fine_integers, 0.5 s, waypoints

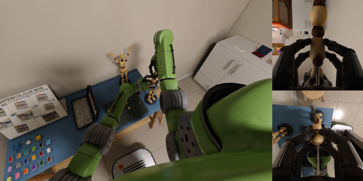R 516 -348 1087, 0 0 -100, -98 -18 0, 6, tips 19 -12 146, 18 10 145, -18 11 146, -18 -11 146. L 519 -349 1008, 22 -91 -34, 97 24 0, 23, tips 19 19 145, 18 -20 146, -18 -22 146, -18 21 146. Base. Head -23 56. Camera 99 -30 1641, 52 -22 -83, -39 -92 0
51637,-34798,108670,24086,-20165,35,612,1911,-1205,14622,1842,1007,14522,-1842,1067,14560,-1842,-1101,14555,51870,-34883,100823,12497,15934,-8803,2324,1884,1924,14509,1842,-2000,14557,-1842,-2195,14573,-1842,2124,14572,0,0,0,-3969,9743

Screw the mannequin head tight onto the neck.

51580,-34844,108562,8022,-30378,-21,0,1815,-731,14433,1842,461,14320,-1842,515,14361,-1842,-542,14368,51869,-34831,100848,12483,15918,-8824,879,1882,-859,13117,1842,1934,12241,-1842,1970,12188,-1842,-1978,12210,-2,2,3,-3975,9745
